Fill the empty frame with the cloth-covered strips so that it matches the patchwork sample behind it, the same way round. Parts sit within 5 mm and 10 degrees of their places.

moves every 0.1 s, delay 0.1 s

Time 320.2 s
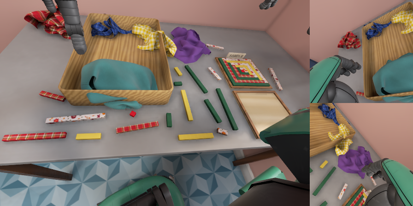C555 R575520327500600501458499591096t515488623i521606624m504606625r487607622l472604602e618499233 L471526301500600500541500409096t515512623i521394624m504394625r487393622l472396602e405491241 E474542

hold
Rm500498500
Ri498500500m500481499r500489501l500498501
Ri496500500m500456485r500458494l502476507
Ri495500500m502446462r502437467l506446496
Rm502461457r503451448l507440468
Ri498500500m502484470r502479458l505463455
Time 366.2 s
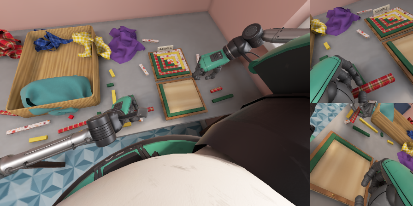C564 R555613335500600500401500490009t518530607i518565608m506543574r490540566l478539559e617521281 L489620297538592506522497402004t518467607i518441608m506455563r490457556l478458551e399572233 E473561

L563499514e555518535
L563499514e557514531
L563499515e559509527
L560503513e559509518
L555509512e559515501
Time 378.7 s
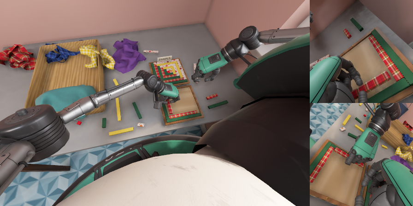C562 R553614338500600500401500490009t518530607i518565608m506543574r490540566l478539559e615519287 L519641323498600499402498478004t518467607i519441608m507455562r490457556l478458551e437568267 E473561

L500510502500499500500
L500510502e507509494
L499508500500499500500e504510493
L497504496
L494501493t500495497i500505498
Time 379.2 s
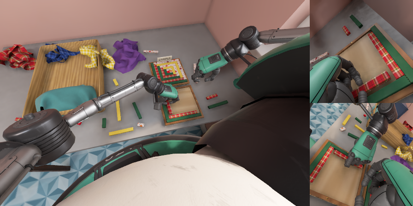C562 R553614338500600500401500490009t518530607i518565608m506543574r490540566l478539559e614519286 L519645324498600498403498477004t518467607i519441608m507455562r490457556l478458551e439571265 E473561

Lt500498499i500502499
L498499498t500501500i500499500
L499499500t500502500
Lt500503501i500498500
Lt500503500i500497500
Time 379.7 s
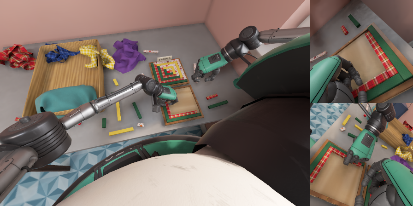C562 R553614338500600500401500490009t518530607i518565608m506543574r490540566l478539559e614519286 L517645322498600499403498477005t517468606i518440608m507455562r490457556l478458551e437572264 E473561

Li499496500m500501505r500501502l500501501
Lm500501506r500502506l501502505
Lm500500506r500502504l500501504
R501499499500502500500 L500499500t500499500m500500506r500501506l500501503
R509499496500511500500 L500496500m500500505r500501505l501502503
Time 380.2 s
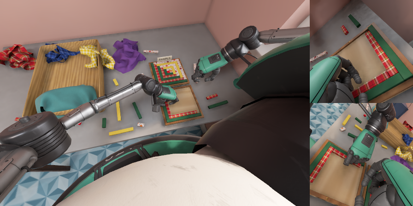C562 R553614338500600500401500490009t518530607i518565608m506543574r490540566l478539559e614519286 L517645322498600499403498477010t517471606i517436608m507456568r490459560l478460555e437572264 E473561

R518500492500523500500 L500491500m500501504r500501505l501501503
R527502488500534499500 L498479499m500500502r500500502
R532505485500541499500 L495466497500499500500r500500501l500500501
R535510483500545499500 L486454495500497500500l500500501
R535516484500546499500 L476448493500495500500l500500501
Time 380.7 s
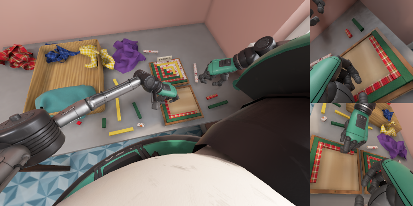C562 R563615334501600500406501533009t518530607i518565608m506543574r490540566l478539559e616510276 L516637322498600499403498476009t517470606i517436608m507456574r490460566l479461558e432569265 E473561

R534525484500546499500 L466449491500494499500e454480492
R532535485500544499500e502505500 L458455488500492499500e452480486
R527543487500536499500e501517516 L451462486500491500500
R520546491500527499500e501525523 L447469484499490500500
R512541494500516499500 L443476483499490500500
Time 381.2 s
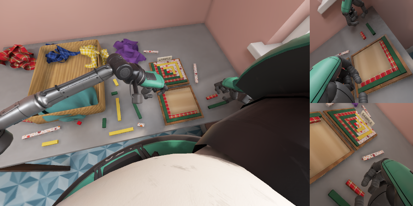C562 R580630326500600498455502589009t518530607i518565608m506543574r490540566l478539559e617509272 L499614317499600500406499465009t517470606i517435608m507456574r490460566l478461559e409560259 E473561

R506531497500507499500 L441482483499489500500
R501517499501502499500 L439489482499489500500
L438495481499489499500
L437499480500488499500
L437500481500488500500e474483446
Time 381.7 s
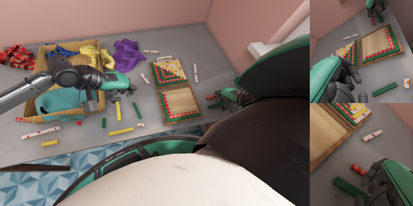C562 R583643324501600498470502595009t518530607i518565608m506543574r490540566l478539559e617518279 L469605308500600500415500448009t517470606i517435608m507456574r490460566l478461559e388554237 E473561

R500500500 L438501481499489500500
L439500482500489500500
L442501482500489500500
L446501484500490500500
L457500487500492500500
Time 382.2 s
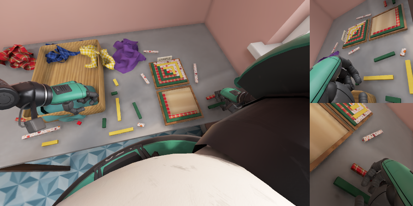C562 R583643325501600498469502595009t518530607i518565608m506543574r490540566l478539559e617518279 L438605299500600501427501431009t517470606i517435608m507456574r490460566l478461559e378546210 E473561

L469500491500494501500
L484500495
hold
hold
L500500501
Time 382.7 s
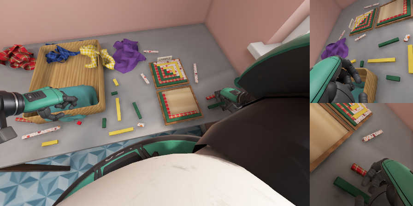C562 R583643325501600498469502595009t518530607i518565608m506543574r490540566l478539559e617518279 L424605295500600501434501425009t517470606i517435608m507456574r490460566l478461559e377541200 E473561

R500501500
R500505501
R499509502499499501500
R499510502
R500507501t499503500i500497500
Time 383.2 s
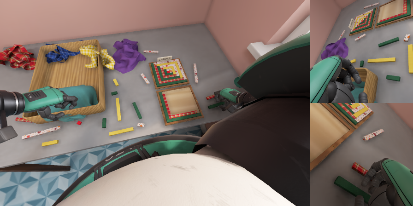C562 R583645325501600498469502595009t518530607i518565608m506543574r490540566l478539559e617520280 L424606295500600501434501425009t517470606i517435608m507456574r490460566l478461559e377541201 E473561

R500504500t500505500i501495500
R500502500
Ri500495500
Rt500499500i500499500
Rt500499498i500498499m500500499
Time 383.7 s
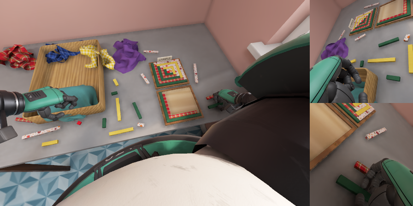C562 R583647325500600498469502595003t518533607i518560608m506543574r490540566l478539559e617522282 L424606295500600501434501425009t517470606i517435608m507456574r490460566l478461559e377541201 E473561

Rt500502497i501496497m500500497r500500497l501500498
Rt500504497i501495497
Rm500500497r500500497l501500497
Rt500506498i501494498m500500497r500500497
R500496500m500500497l501500498
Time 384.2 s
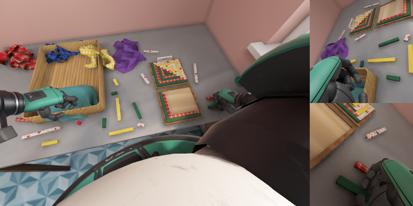C562 R583647325500600497469502595004t518533606i518560607m507544571r490540563l479539557e616522282 L424606295500600501434501425009t517470606i517435608m507456574r490460566l478461559e377541201 E473561

R499492500500499500500i501493497m500500497r500500497l500500498
R493482499500495500500t501506497m500500497l500500498
R484473497500489500500m500500497r500501497l500500498
R469470494500476500500
R455475490500464501500m500500497r500501498l500501498
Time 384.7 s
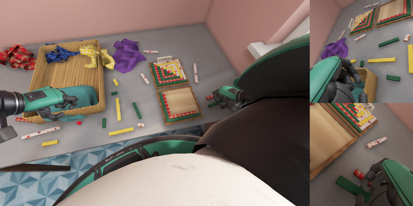C562 R579639324501600498458502591004t518533607i518559608m507544566r490541559l479540553e617517278 L424606295500600501434501425009t517470606i517435608m507456574r490460566l478461559e377541201 E473561

R450486487500457501500
R454495486500455501500m500501498r499501498
R458499486499454501500e502520504
R462499486499454500500r499501499l500501499e498519514
R466499486499454501500
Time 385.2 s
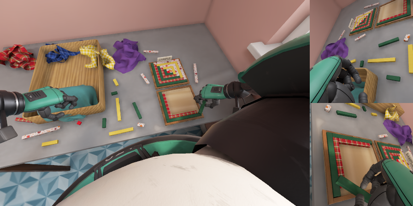C562 R556634318502600499407503537004t518533607i518559608m507545563r490542556l478541552e617518278 L424605295500600501434501425009t517470606i517435608m507456574r490460566l478461559e377541201 E473561

R471500488500454501500
R475500490500454501500
R479500491499454500500
R483500493499455500500
R486500495499455500500
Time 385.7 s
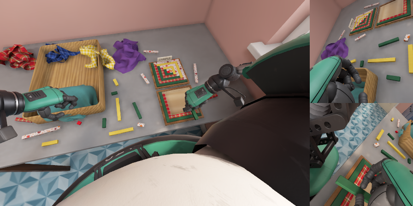C562 R543634312502600501409502458004t518533607i518559608m507545563r490542556l478541551e613527290 L424605295500600501434501425009t517470606i517435608m507456574r490460566l478461559e377541201 E473561

R489500499500455500500
R491500501500455500500
R492500504500455499500
R493501507500455499500
R495505510500457499500e470515528
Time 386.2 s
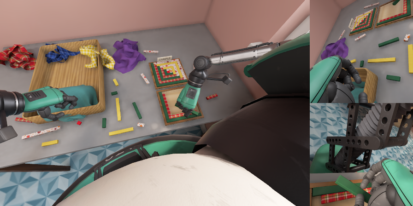C562 R538634312501600502467503406004t518533607i518559608m507545563r490542556l478541551e603537304 L424605295500600501434501425009t517470606i517435608m507456574r490460566l478461559e377541201 E473561

R497510511500460499500e470513525
R498516509500470499500
R499518506500481499500
R500513503500491499500
R500505501500497500500
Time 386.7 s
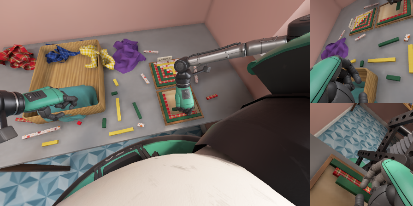C562 R537640316501600502520502402004t518533607i518559608m507545563r490542556l478541551e591544315 L424606295500600501434501425009t517470606i517435608m507456574r490460566l478461559e378541201 E473561

hold
hold
R500505498
R500510496
R500510497
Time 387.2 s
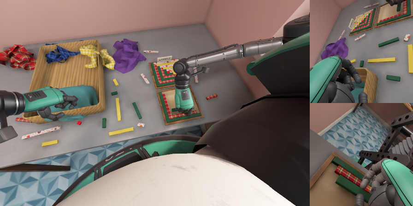C562 R536642316501600502521502402004t518533607i518559608m507545563r490542556l478541551e589545315 L424606295500600501434501425009t517470606i517435608m507456574r490460566l478461559e377541201 E473561

R500507498
R498504496
R497501492t500505498i501495498r500501500
R497500493t500502499i500499500r500501500
R499499497t500499500i500501501r500499500
